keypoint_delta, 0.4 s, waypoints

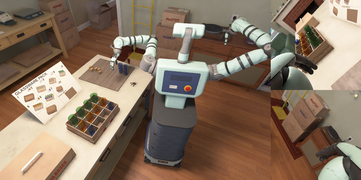R 711 614 1154, 0 100 0, 17 0 99, 81, tips 13 -10 103, 18 89 104, 3 90 105. L -187 784 1061, -1 100 -1, 35 1 94, 69, tips 12 2 105, 18 -80 105, 3 -80 106. Base. Camera 1768, -1 71 70, 100 1 0

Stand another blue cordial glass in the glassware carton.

R500500500 L529557645509498493495500509t500500500i500500500m500500500 B500500500
